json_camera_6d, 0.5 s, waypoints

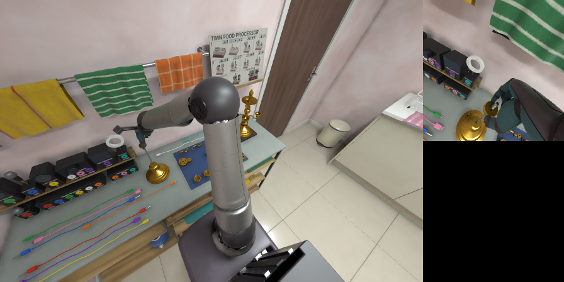R -355 14 718, -20 75 63, -56 -61 56, 21, tips 14 20 124, 15 68 125, 6 45 62, -10 42 56, -22 42 51. Base. Camera 1655, 0 -68 -74
{"arm": {"position": [-0.355, 0.014, 0.718], "rotation": [-0.808, 0.236, -0.540, -0.555, -0.613, 0.562], "gripper": 0.021, "thumb": [0.014, 0.020, 0.124], "index": [0.015, 0.068, 0.125], "middle": [0.006, 0.045, 0.062], "ring": [-0.010, 0.042, 0.056], "little": [-0.022, 0.042, 0.051]}, "base": [0.000, 0.000, 0.000]}

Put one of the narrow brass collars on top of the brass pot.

{"arm": {"position": [-0.354, 0.094, 0.806], "rotation": [-0.795, 0.192, -0.576, -0.555, -0.615, 0.560], "gripper": 0.006, "thumb": [0.015, 0.030, 0.122], "index": [0.016, 0.059, 0.123], "middle": [0.006, 0.045, 0.062], "ring": [-0.010, 0.042, 0.057], "little": [-0.021, 0.042, 0.052]}, "base": [0.000, 0.000, 0.000]}
